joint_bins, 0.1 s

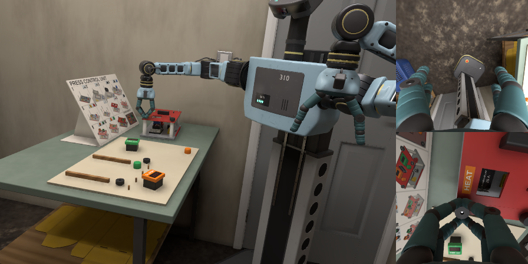R joints 95 111 -97 98 -92 87 19, 290 -599 911, 0 0 -100, -85 53 0, 0, tips 19 -5 131, 19 5 131, -19 6 131, -19 -5 130. L joints 125 85 -91 133 -63 112 -9, 301 300 1092, 0 0 -100, 48 -88 0, 112, tips 19 66 131, 19 -66 131, -19 -66 131, -19 66 131. Torso joints 667. Base. Camera 894 606 1237, -59 -76 -28, -80 59 9

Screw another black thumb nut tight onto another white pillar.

129 128 128 128 127 129 172 0 128 128 128 128 128 128 128 128 128 128 128 128 138 128 118 128 129 128 128 255 128 128 128 128 128 128 128 128 128 128 128 128 127 128 128 128
